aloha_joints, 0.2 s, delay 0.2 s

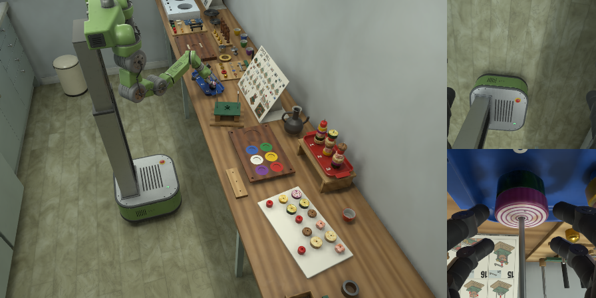R joints -39 -11 68 43 6 -84 -33, 561 102 919, 57 8 -82, -14 99 0, 56, tips 18 -36 147, 18 36 147, -18 36 147, -18 -36 146. L joints 89 29 68 5 135 127 -128, 96 750 1008, 0 0 -100, 100 10 0, 126, tips 18 74 147, 18 -74 147, -18 -74 147, -18 74 147. Torso joints 743. Base. Camera 103 -1669 2141, 20 68 -71, 96 -28 0
[1.546, 0.501, 1.179, 0.093, 2.359, 2.211, -2.232, 1.00, 0.018, 0.074, 0.147, 0.018, -0.074, 0.147, -0.018, -0.074, 0.147, -0.018, 0.074, 0.147, -0.689, -0.187, 1.194, 0.752, 0.100, -1.465, -0.577, 0.44, 0.018, -0.036, 0.147, 0.018, 0.036, 0.147, -0.018, 0.036, 0.147, -0.018, -0.036, 0.146, 0.743, 0.000, 0.000, 0.000]

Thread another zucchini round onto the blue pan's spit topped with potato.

[1.545, 0.500, 1.180, 0.093, 2.359, 2.212, -2.232, 1.00, 0.018, 0.074, 0.147, 0.018, -0.074, 0.147, -0.018, -0.074, 0.147, -0.018, 0.074, 0.147, -0.715, -0.497, 1.423, 0.965, 0.150, -1.661, -0.466, 0.44, 0.018, -0.036, 0.147, 0.018, 0.037, 0.147, -0.018, 0.036, 0.147, -0.018, -0.036, 0.146, 0.743, 0.000, 0.000, 0.000]
